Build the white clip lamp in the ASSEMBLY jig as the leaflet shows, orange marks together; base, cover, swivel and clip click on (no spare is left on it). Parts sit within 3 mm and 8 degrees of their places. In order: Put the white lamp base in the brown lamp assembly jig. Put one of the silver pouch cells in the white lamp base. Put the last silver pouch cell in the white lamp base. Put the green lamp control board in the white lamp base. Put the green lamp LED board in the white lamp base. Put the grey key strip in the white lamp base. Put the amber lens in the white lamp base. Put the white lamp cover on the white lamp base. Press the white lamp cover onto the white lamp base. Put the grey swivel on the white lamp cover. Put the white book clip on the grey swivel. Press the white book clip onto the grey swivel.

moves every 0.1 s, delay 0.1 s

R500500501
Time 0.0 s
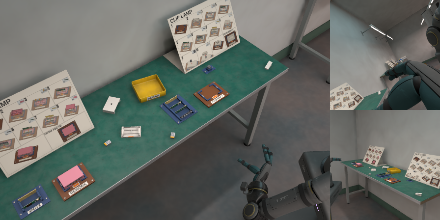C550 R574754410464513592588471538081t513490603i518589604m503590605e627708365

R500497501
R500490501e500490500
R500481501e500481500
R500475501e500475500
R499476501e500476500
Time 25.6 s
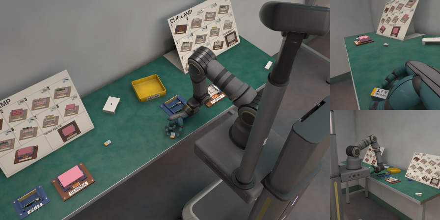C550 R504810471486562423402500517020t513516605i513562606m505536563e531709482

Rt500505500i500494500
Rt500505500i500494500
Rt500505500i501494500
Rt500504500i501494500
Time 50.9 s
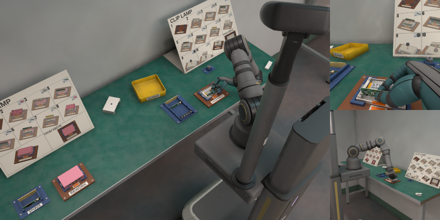C550 R556806534434565461448498585000t513533604i514546605m506538552e567713505

Rt500499500i500502500
Rt500498500i499503500
Rt500495500i499506500m500500502
Rt501494500i499507500m500499504
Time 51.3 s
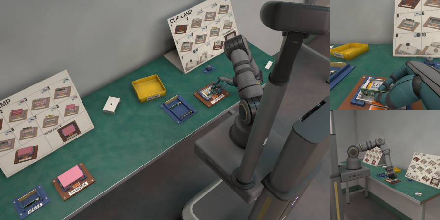C550 R556806534434565461448498585000t512531604i514547605m506538552e567713505

Rt500496500i499508501m500497505
Rt500498500i499507501m500500504
R500499500i499505501m500500504
R500494500m500500504
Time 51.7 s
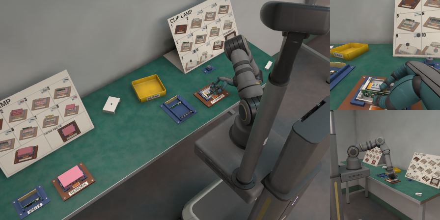C550 R556806534434565461448498585006t513526604i513554605m506536558e567713505

R502489500m500500504
R510484502i500498500m500500502
R518484504i500496500m499501502
R516488504
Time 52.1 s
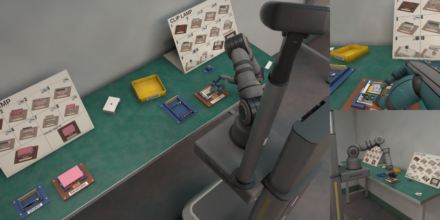C550 R557803534434565461447498585008t513526604i512557606m506536561e567711505

hold
hold
hold
R479501493500499500500t500499500i500501499
R458502486499497500500e476492492
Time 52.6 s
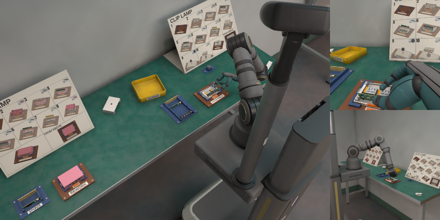C550 R561800535434565461448498585007t512526604i513553606m505537563e569710504

R442502480499496500500i500501500e468489488
R440502479499495500500
R441502479500496500500
R441502479499496500500
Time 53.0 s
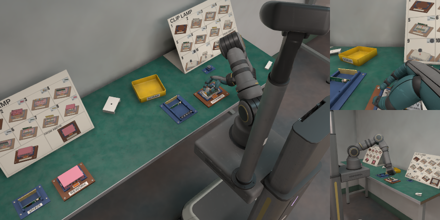C550 R544800529436564458444499583008t512525604i513554605m505537563e559706501

R441502479499496499500
R443502480499495499500
R449505483
R458508487500498500500
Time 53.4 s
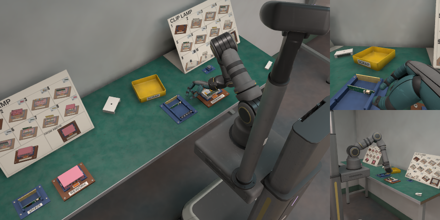C550 R523801521439564454440500580008t512525604i513554606m505537563e551703495

R470511491e485507495
R481512493e488510498
R489513494
R493512495
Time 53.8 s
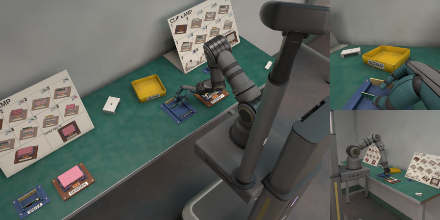C550 R510805516440564453438500578008t512525604i513554606m505537563e545704493

R496508497
hold
hold
hold
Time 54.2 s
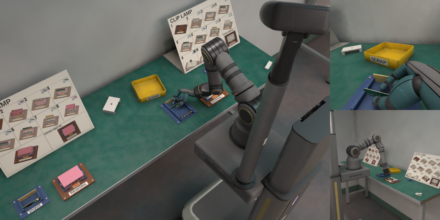C550 R508808515440564453438500579008t512525604i513554606m505537563e544707493

Rt500505500i500494500
hold
Rt500505500i501493500
Rt500505500i501493500
Rt500504500i501494499
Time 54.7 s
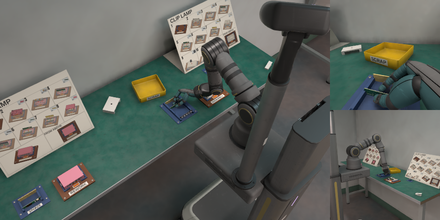C550 R508808515440565453438500579002t512529605i513549606m505537563e544707493

Rt500505500i501495499
Rt500505500i500498500
Rt500503499i500496499m500499499
Rt501506497i501491497m501499498
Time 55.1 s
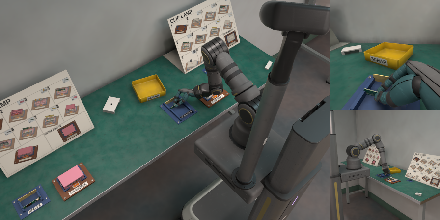C550 R508808515440565453438500579000t513533605i514545606m505537563e544707493

Rt501510496i502487495m501500497
Rt501511496i502489496m500500497
Rt501511496i502491496m500500497
R501494500m500500497
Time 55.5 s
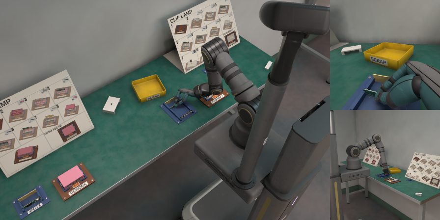C550 R508808515440565453438500579000t513533605i514542605m506537560e544707493

R500485500
R507476504i501490496m500500497
R519473511499501500500
R534478520499503499500
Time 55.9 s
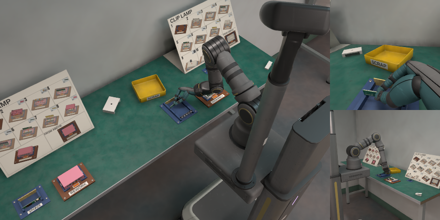C550 R509804515440565453438500579000t513534604i515543605m505537557e545703492

R546487527498505499500m500500498
R554495531499506499500
R557499533499506499500e520511517
R557500534499505498500m500501498
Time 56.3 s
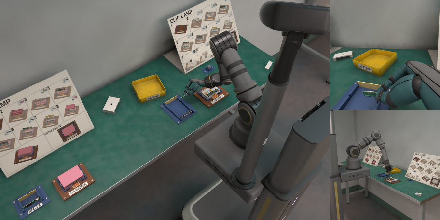C550 R523798524438565455442502582000t512534604i514543605m505537554e552700494

R556500533498505498500
R551505529498505498500
R539512522499504499500
R524514514
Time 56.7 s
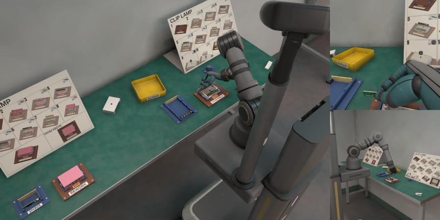C550 R543799536437565458448504585000t512534604i514543605m505538553e560705500

R511510507500501500500
hold
hold
hold
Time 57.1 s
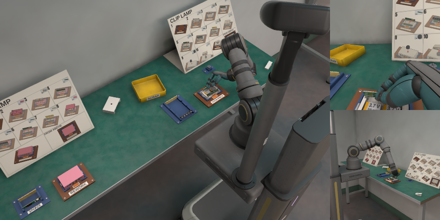C550 R549802540436565459450505586000t512534604i514543605m505538552e563710503

R499501500500503496500
R499502500499505492500
Rt503510497
R499501500500502496500
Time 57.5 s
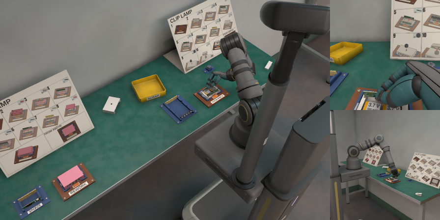C550 R549803540438568461453508588000t512534604i514543605m505538552e562708502

R500500500500501499500
hold
hold
R500502500501499500500
R500504500501498501500
